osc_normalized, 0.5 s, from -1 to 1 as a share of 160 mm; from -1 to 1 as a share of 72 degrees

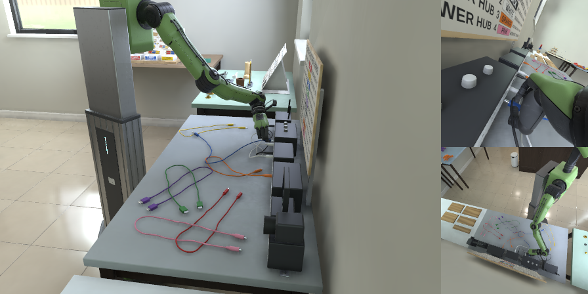R 257 -615 33, -4 -29 -96, -87 -46 18, 1, tips 17 35 106, 18 57 108, 7 45 63, -10 43 56. Base. Camera -1058 -1297 663, 74 53 -41, 58 -81 0

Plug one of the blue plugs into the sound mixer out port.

[0.021, -0.022, -0.002, 0.005, -0.005, 0.004, 1.00, 0.006, 0.030, -0.022, 0.007, -0.031, -0.028, 0.000, 0.000, 0.000, 0.000, 0.000, 0.000, 0.000, 0.000, 0.000]
